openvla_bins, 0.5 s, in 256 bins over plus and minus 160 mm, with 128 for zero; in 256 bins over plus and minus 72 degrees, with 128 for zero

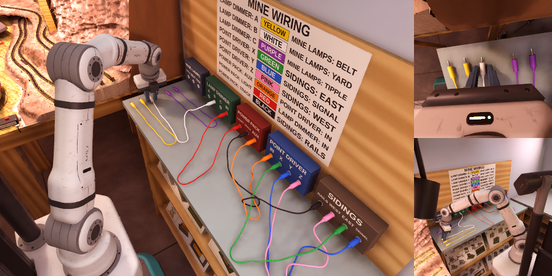R -219 -159 1199, -11 55 83, 88 -34 34, 21. Camera 727, -2 -72 -69

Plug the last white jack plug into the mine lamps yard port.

128 128 128 128 128 128 0
